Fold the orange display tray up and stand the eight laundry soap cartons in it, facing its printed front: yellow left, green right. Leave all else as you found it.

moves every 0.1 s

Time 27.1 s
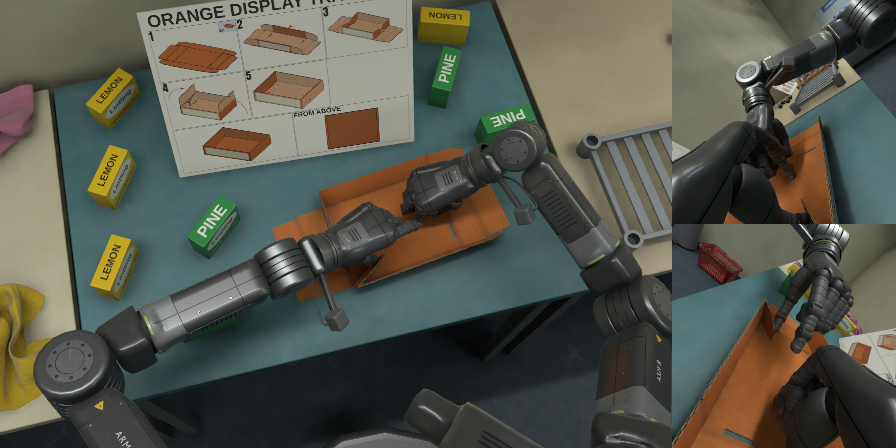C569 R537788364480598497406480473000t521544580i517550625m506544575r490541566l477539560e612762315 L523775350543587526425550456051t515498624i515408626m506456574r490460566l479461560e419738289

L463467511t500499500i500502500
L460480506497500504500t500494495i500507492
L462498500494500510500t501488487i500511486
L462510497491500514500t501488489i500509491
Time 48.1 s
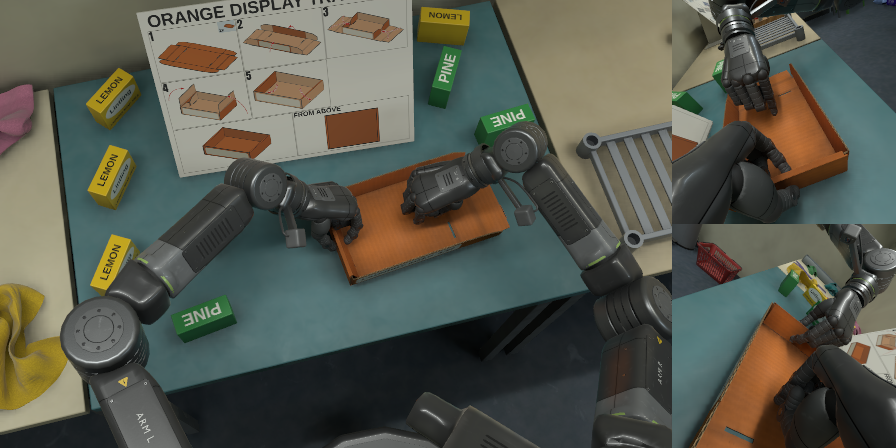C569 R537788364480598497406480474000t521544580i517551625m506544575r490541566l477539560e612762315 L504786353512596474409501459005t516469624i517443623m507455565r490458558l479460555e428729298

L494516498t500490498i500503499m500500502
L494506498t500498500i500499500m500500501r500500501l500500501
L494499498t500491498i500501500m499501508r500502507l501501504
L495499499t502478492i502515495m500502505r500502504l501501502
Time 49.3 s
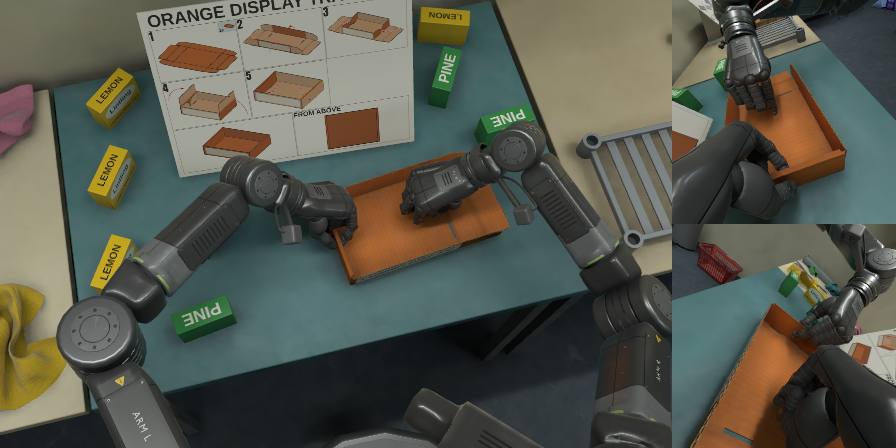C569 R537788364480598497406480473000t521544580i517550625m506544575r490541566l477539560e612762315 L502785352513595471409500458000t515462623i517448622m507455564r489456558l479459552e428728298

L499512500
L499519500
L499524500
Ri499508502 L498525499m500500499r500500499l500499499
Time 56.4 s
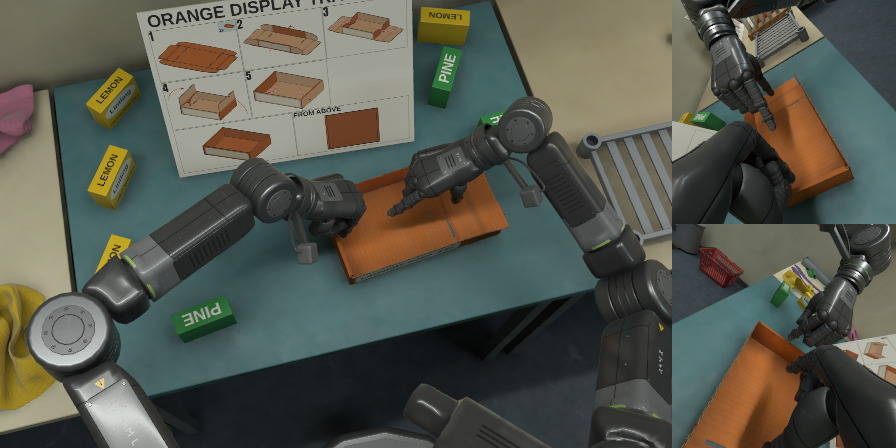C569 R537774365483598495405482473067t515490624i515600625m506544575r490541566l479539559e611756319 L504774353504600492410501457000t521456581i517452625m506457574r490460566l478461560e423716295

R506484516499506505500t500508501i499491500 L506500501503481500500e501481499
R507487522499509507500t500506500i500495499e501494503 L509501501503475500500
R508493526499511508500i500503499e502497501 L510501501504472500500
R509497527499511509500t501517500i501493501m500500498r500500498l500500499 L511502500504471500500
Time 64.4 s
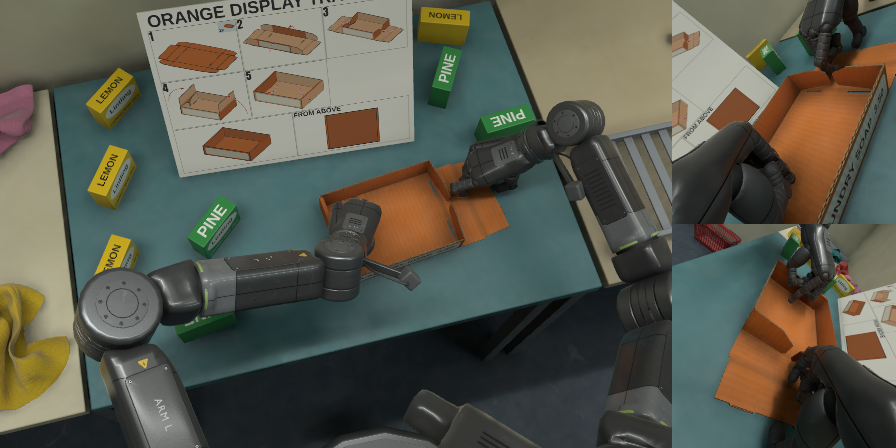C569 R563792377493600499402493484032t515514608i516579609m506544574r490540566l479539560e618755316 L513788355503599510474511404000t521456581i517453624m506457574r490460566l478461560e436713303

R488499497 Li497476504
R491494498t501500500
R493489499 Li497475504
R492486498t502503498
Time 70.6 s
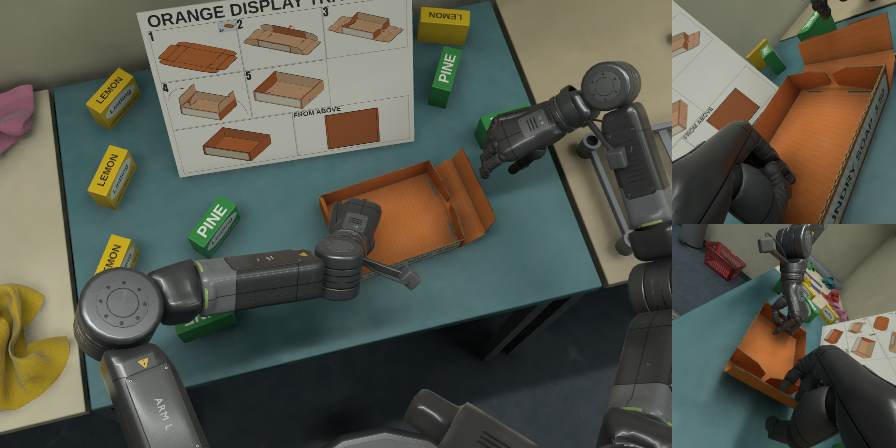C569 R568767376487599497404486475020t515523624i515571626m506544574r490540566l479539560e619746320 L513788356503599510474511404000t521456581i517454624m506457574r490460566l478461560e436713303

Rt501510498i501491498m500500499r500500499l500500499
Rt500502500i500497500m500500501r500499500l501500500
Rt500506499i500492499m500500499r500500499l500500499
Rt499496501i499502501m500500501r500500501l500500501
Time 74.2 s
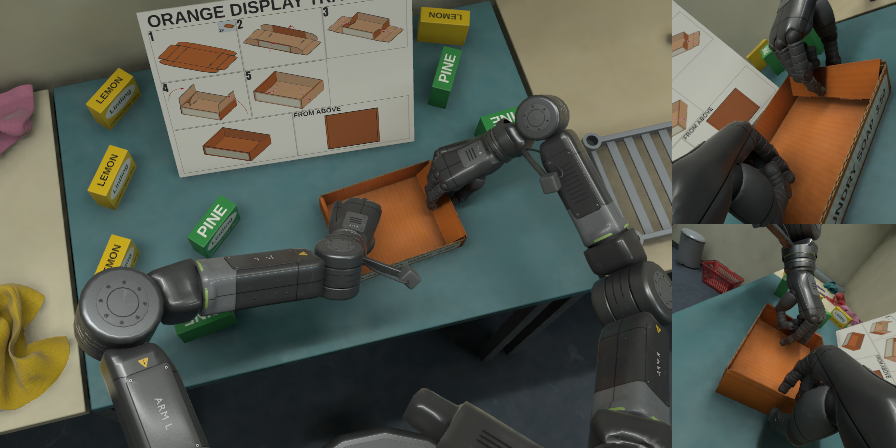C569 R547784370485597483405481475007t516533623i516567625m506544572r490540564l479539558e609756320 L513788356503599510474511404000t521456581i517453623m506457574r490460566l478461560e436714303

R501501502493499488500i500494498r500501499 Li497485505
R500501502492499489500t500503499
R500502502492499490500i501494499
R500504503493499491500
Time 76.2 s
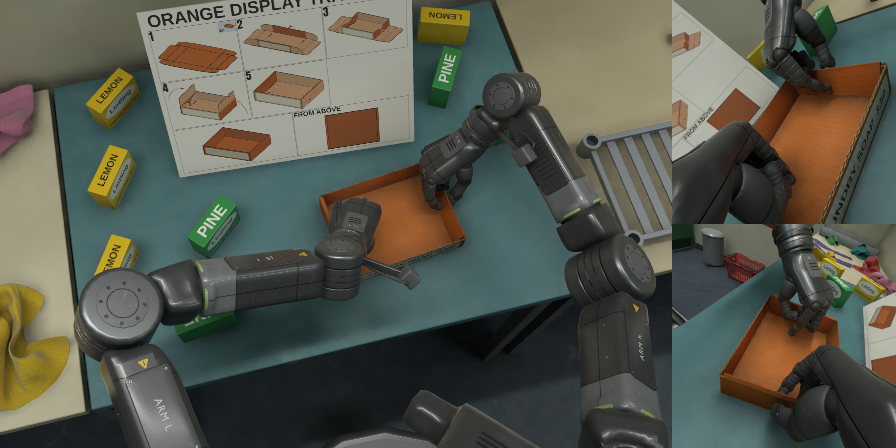C569 R547785370508595470403501474000t516538623i517558624m507544567r490542560l479541555e599749326 L513788356503599511474511404000t521456581i518454624m506457574r490460566l478461560e436714303

Rm500500497r500501498l500500498 Li499495501
R502507501498501500500m500501497r500501498l500500498 Li499494501
R502509501 Li499494501
R502511501l500501498 Li499491502
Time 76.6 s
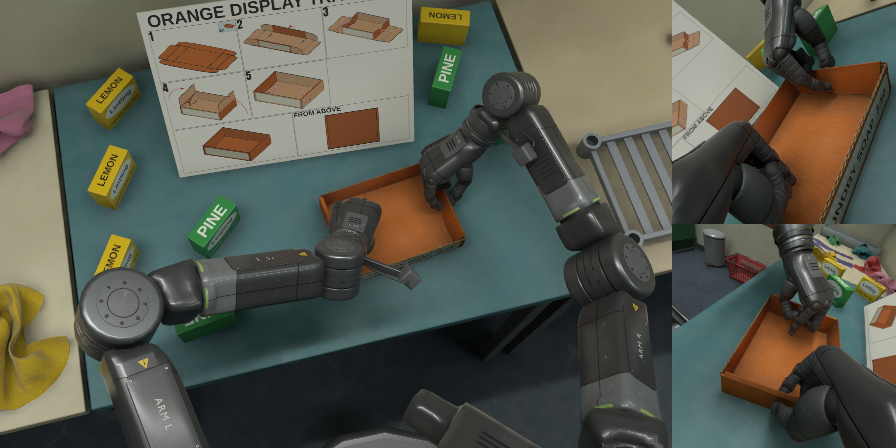C569 R547785370509595470403501474000t516539622i517558624m507544563r490544558l478541553e598748327 L513788356503599511474511404000t521457581i518455623m506457574r490460566l478461560e436714303

R502515501 Li499490502
R502519501t503528486i505473486r500499499
R502522501 L499516498497500501500i499493502
R502523501 Li499493502
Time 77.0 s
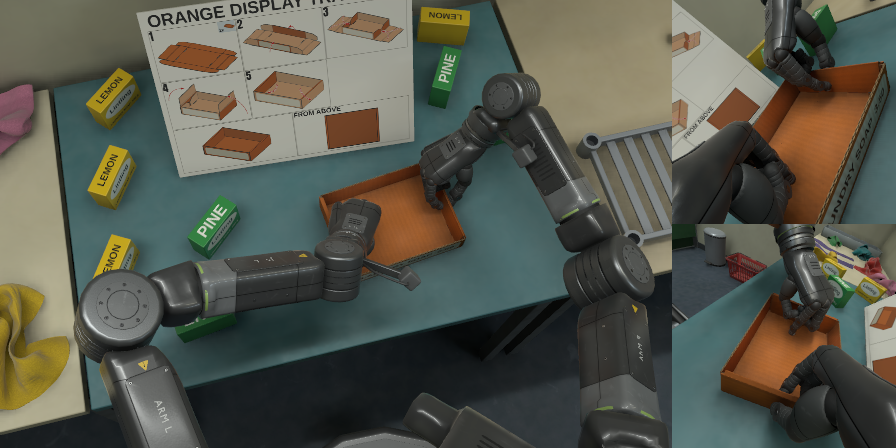C569 R547785370508595471404500473000t517539622i517555623m507545563r490545557l478542551e598748326 L513788355503599511475511404000t521457581i518454624m506457574r490460566l478461560e436714303

Li499492502
R503523501
hold
hold
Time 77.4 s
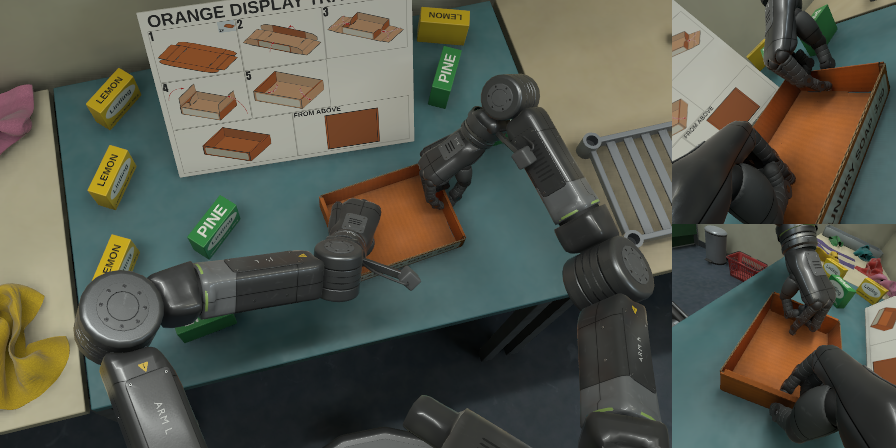C569 R547785370509596472404501473000t518538623i517553623m507545563r490545557l478542551e598749326 L513788355503599511475511404000t521457581i518454624m506457574r490460566l478461560e436714303

Rt502526487i504481489r500499499 Li498492502
Rt501521491i503486493
Rt500517493i502490495
R504522501t499515495i500493497 Li498491502
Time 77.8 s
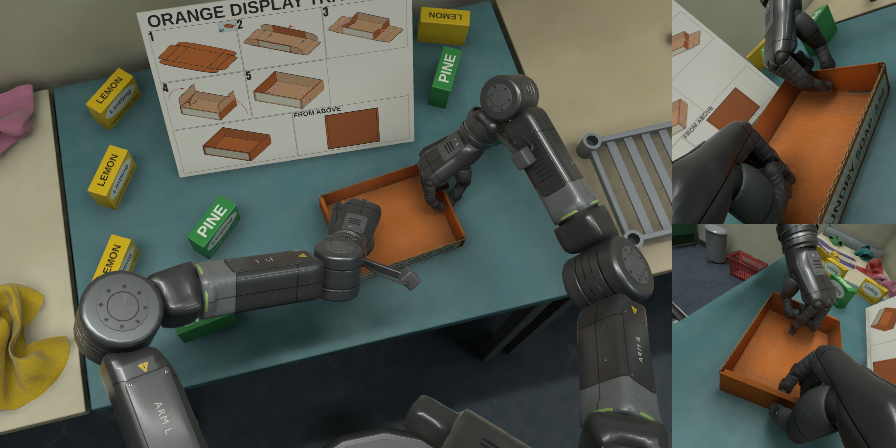C569 R547786370509596473404501472000t518537623i520552622m507545562r490544556l478542551e598749326 L513788355503599511475511404000t521457581i517454624m506457574r490460566l478461560e436714303

Rt499513496i498495498
Rt499512497i500497499
Rt499512496i500499499
Rt499511497
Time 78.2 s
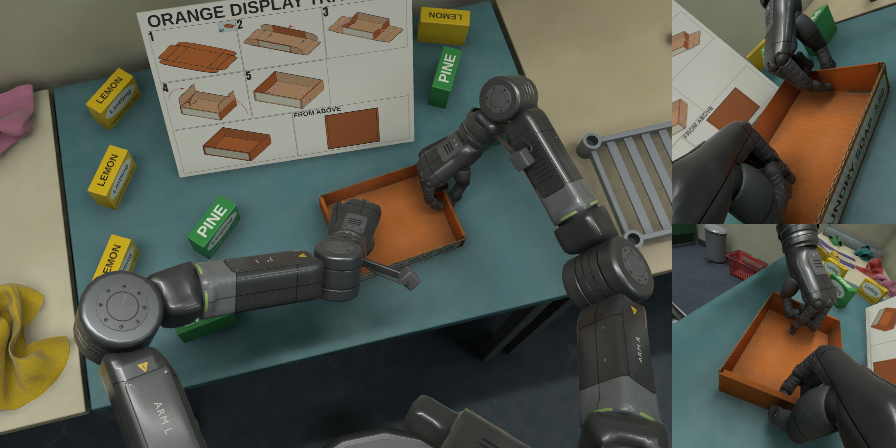C569 R546786370509596473404501472000t517535624i517552622m507545562r490544555l478542551e598749326 L513788355503599511475511404000t521457581i517453624m506457574r490460566l478461560e436714303

Ri499500500 Li498491503
R505516501t500517494i501493497r500499501
R506506501t502529487i504483491m499500502r500499502e503498500
R505499501t502533484i504479488r500499501
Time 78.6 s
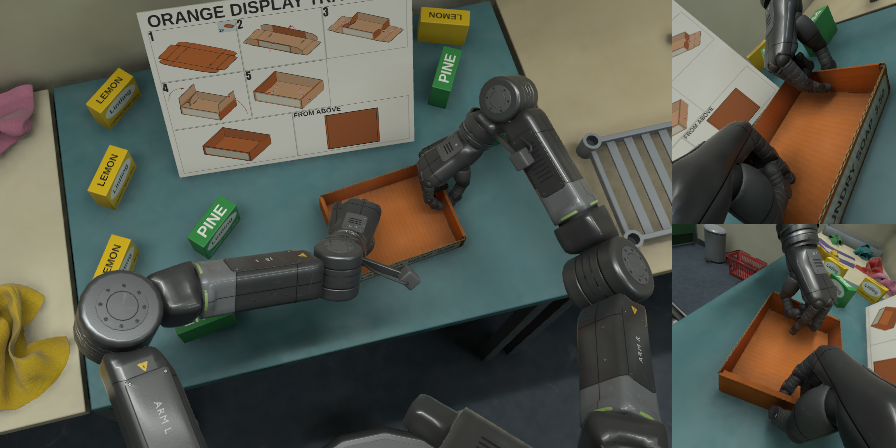C569 R547786370509596472404501473000t517536623i517551621m507545562r490544556l478542551e598749326 L513788356503599511475511404000t521456581i517453624m506457574r490460566l478461560e436714303

R505499501t503533484i504479489m500500501 Li499493502
Rt504533484i505478488
Ri504477487
R503502501i505476486m500500499 Li498490503
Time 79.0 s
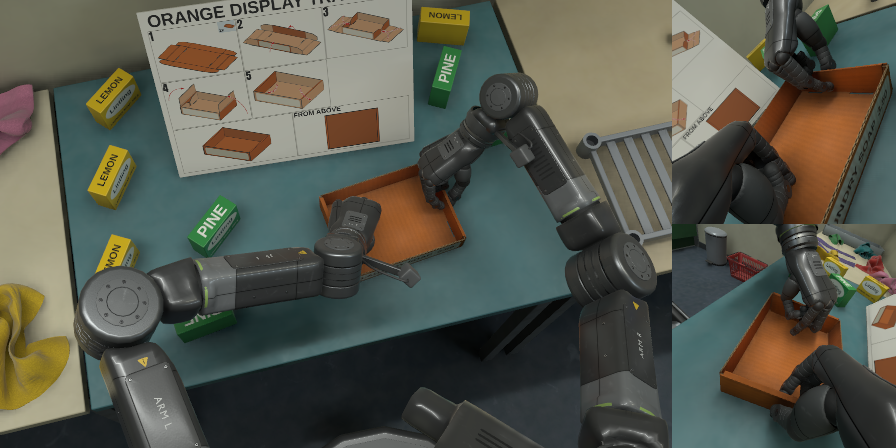C569 R547785370510595471404501473000t516537624i517552622m507545563r490544557l478542551e599748326 L513788356503599510475511404000t521456581i518455623m506457574r490460566l478461560e436713303

R503505501
R503509501 Li498489504
R504515501
R504519501
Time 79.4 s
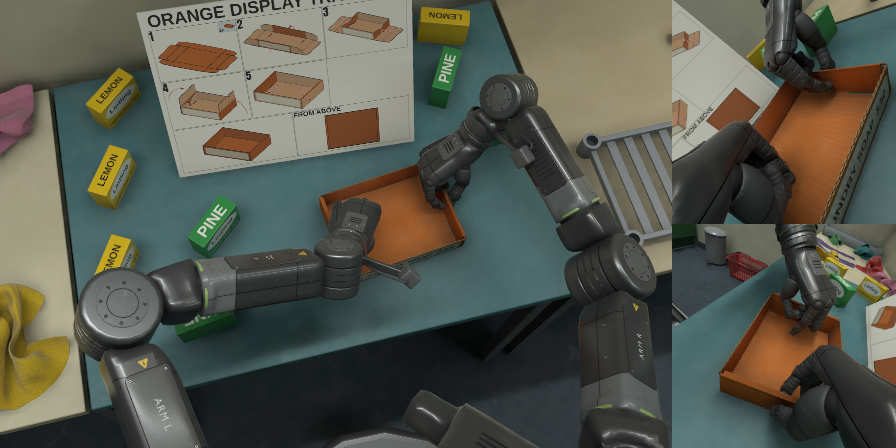C569 R547786370509595471404501473000t516537624i517551622m507545562r490544556l478542551e599748326 L513788356503599510474511404000t521456581i517453624m506457574r490460566l478461560e436713303

R504520501t504534483i505478487 Li498490503
hold
R505520501
Li499492502
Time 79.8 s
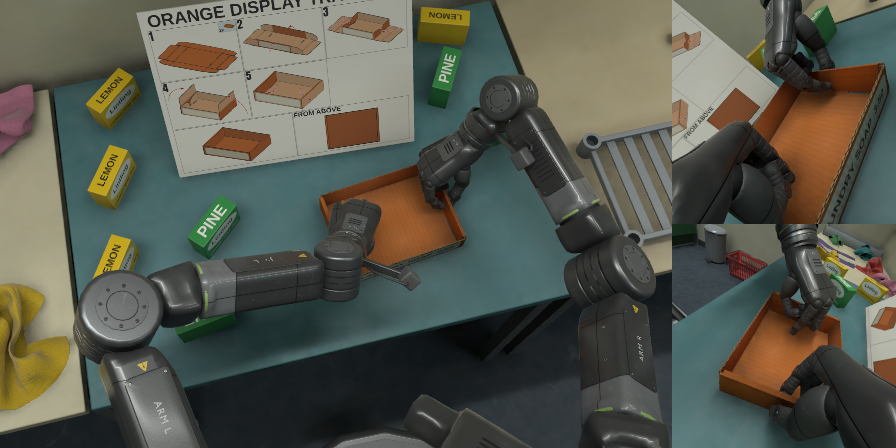C569 R547786370509596473404501473000t517536624i517551622m507545562r490544556l478542551e598748326 L513788355503599511474511404000t521456581i517452624m506457574r490460566l478461560e436714303

Li499493502
hold
Rt503533484i504480489 Li499494502
R505520501t502526489i503485493
R505521501t501522491i502490495 Li499495501
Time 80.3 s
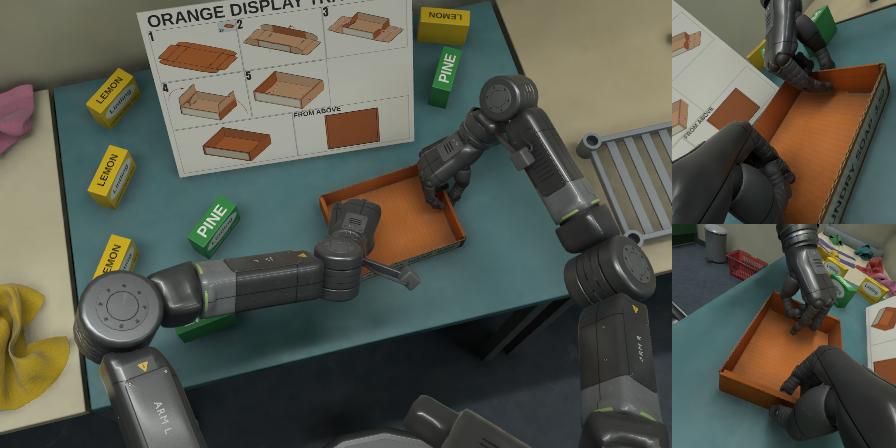C569 R547786370509596473404501473000t517536624i517551622m507545562r490544556l478542551e598748326 L513788355503599511475511404000t521456581i517453624m506457574r490460566l478461560e436714303

Rt500519493i501492497 Li499496501
Rt500517494i501494498
Rt500515495i501496499 L499517498i499497501
Rt500514495i501497498
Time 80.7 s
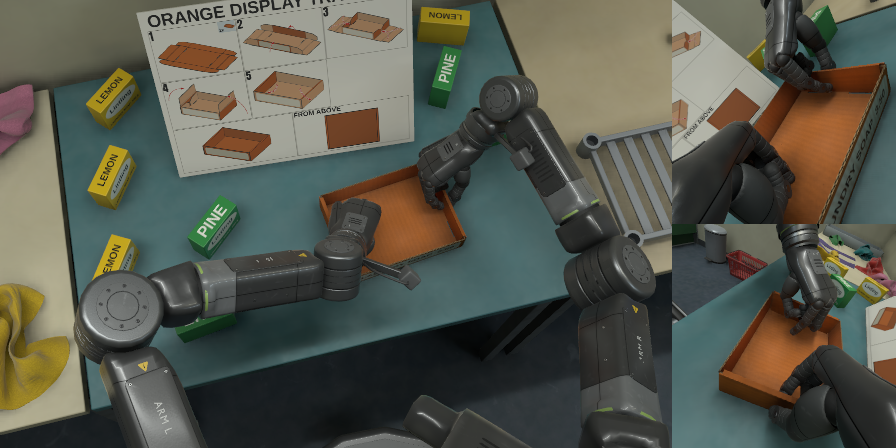C569 R547786370509596473404501473000t517535624i517551622m507545562r490544555l478542551e598748326 L513788356503599511475511404000t521456581i517453624m506457574r490460566l478461560e436714303

Rt500514496i500497499 Li500499501
Rt500513496i500498499
Li500501500
Rt500512496i500499500 Li500499500
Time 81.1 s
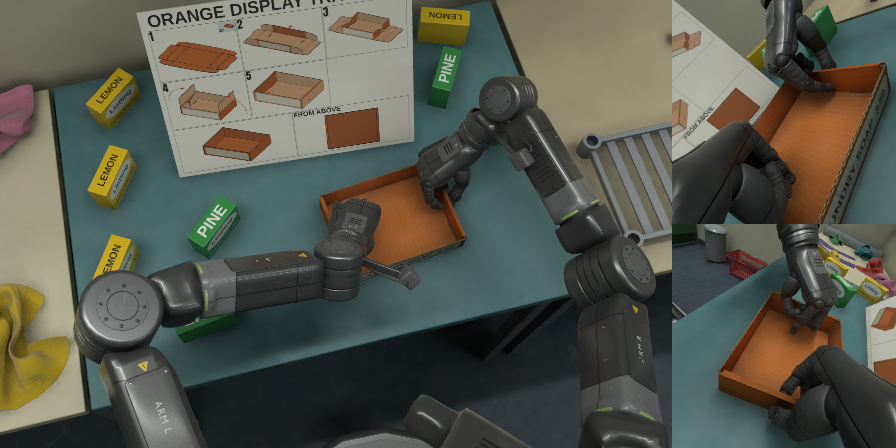C569 R546786370509596473404501473000t517535624i517552622m507545562r490544555l478542551e598748326 L513788356503599511475511404000t521456581i517454624m506457574r490460566l478461560e436714303

Rt500511497i500501500
Rt500510497
R506520501t499510497 Li500501500
Rt499509498i499501501 Li500501500
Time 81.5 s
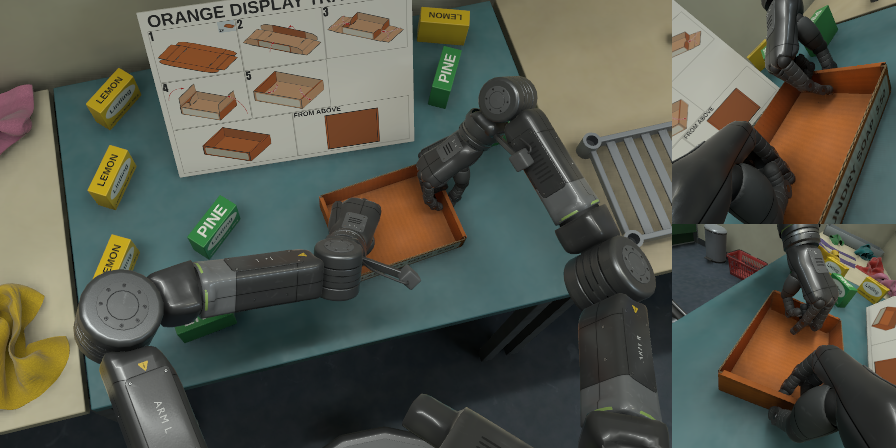C569 R546787370509596473404501473000t517534624i517553622m507545562r490544555l478542551e598749326 L513788356503599511475511404000t521456581i518453624m506457574r490460566l478461560e436714303

Rm500500501 Li500502499
Li500500499
Rm500500502
Li500501499
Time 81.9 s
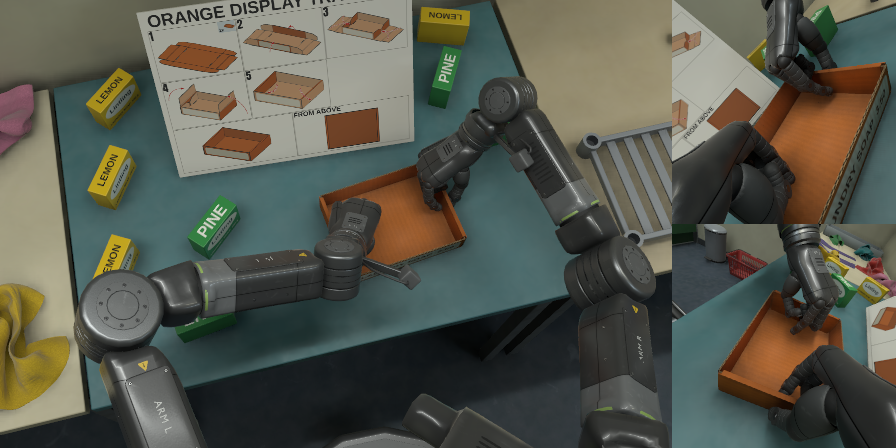C569 R546787370509596473404501472001t516534625i517554624m507545562r490544555l478542551e598749326 L513788356503599511475511404000t521456581i517453623m506457574r490460566l478461560e436714303

Rt500509497i500501500r499499502 Li500501500
Li500504499
Li500503499
R501502503500500500500r500499502 L501501503500500500500i501506498
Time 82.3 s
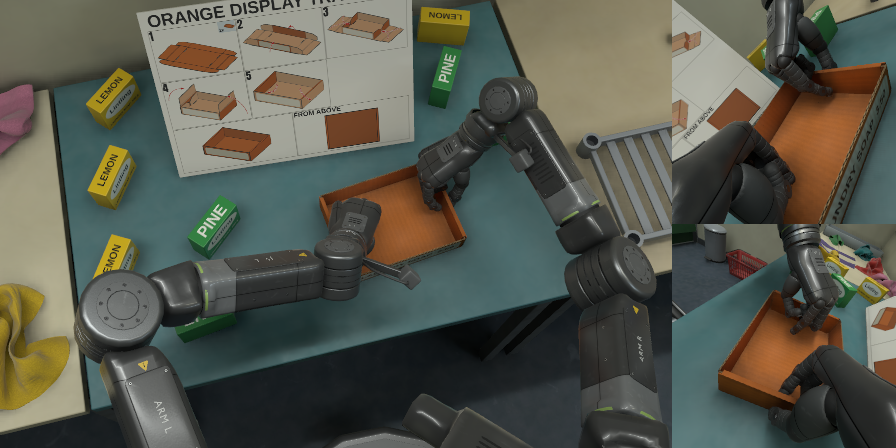C569 R546787370509596474404501472001t516534624i517555624m507545562r490544555l478542551e599749326 L513788356503599511475511404000t521456581i517454624m506457574r490460566l478461560e436714303

Rl501499501 Li501507498
Rt499508498m500499502
Ri500499500 L500501498i501505498
Li501503498
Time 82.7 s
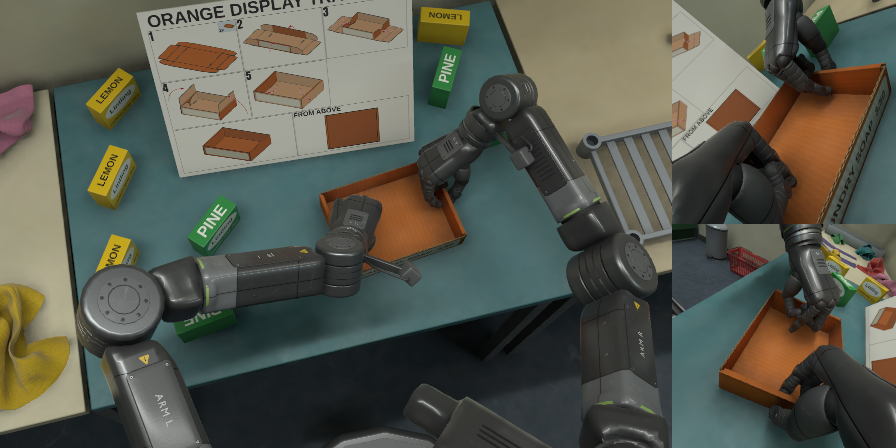C569 R547786371509596475404502472000t516535624i517555624m507545563r490543557l479541552e599749326 L514788357504599511475511404000t521457581i518458622m506457574r490460566l478461560e436714303

R501506497496502501500 L499504496499500501500i501503498
R503515495493503501500 L498511494498501501500i500499500
R505521493491504500500 L498516492497501501500i499499501
R505522493
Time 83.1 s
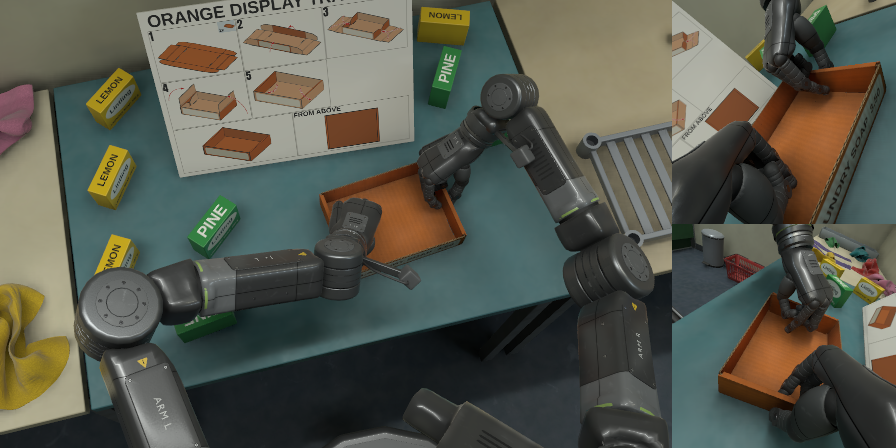C569 R546786370507595470403499474002t515533625i517555624m507545563r490544555l479541552e598748326 L514788355504599510474511404000t521456581i519460622m506457574r490460566l478461560e436714303

L497517495
Li499497501
Li499496501
Li499495501
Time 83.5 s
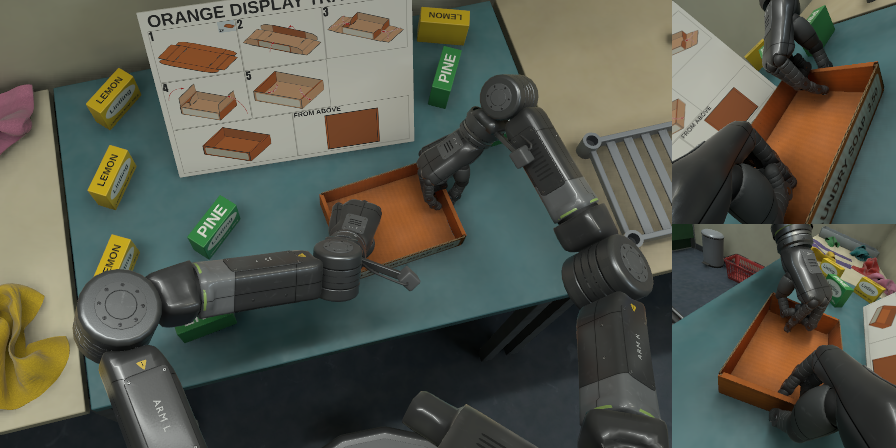C569 R546787370507595471403499474002t515533625i517554624m507545563r490543555l478541552e598748326 L514788355504599510474510404000t521458581i518459622m506457574r490460566l478461560e435714303

R500501502500500500500 L501501502500500500500i498494502
Li498492502
L501501503
Li498493502
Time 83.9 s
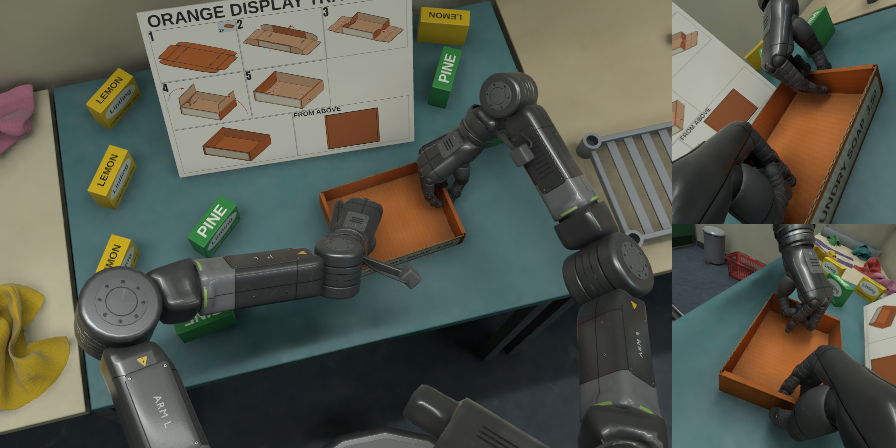C569 R547786371508596472404500473000t515534625i517554624m507545564r490543557l479541552e598749326 L514788356504599510474510404000t521457581i518457623m506457574r490460566l478461560e435715303

Li498493502
R501506497497501501500 L499501500i498492502
R504515494496502500500 L499501503501499501500i498492502
R506521493495503500500 L499501505i498492502
